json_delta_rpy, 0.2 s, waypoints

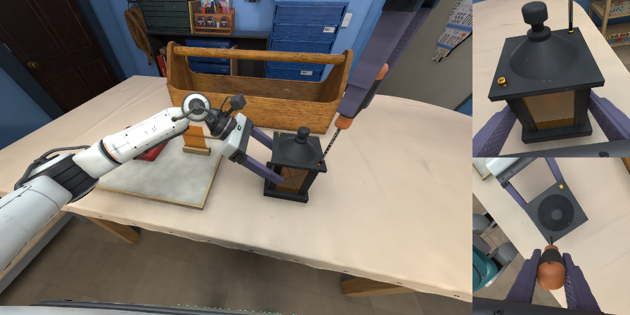R 395 -167 297, 0 -1 -100, 63 -77 1, 33. L 452 -93 83, -11 -82 -57, -99 14 0, 102. Base. Camera 150 5 416, 69 4 -72, 6 -100 0

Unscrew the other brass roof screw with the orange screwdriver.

{"right": {"position": {"x": -0.1, "y": -0.1, "z": -3.1}, "rotation": {"roll": 0.5, "pitch": -0.1, "yaw": 28.0}, "grip": 0.00}, "left": {"position": {"x": -0.2, "y": 0.4, "z": 1.9}, "rotation": {"roll": 0.2, "pitch": -0.1, "yaw": 0.1}, "grip": 0.69}, "base": {"forward": -0.1, "left": 0.0, "turn_left": 0.0}}
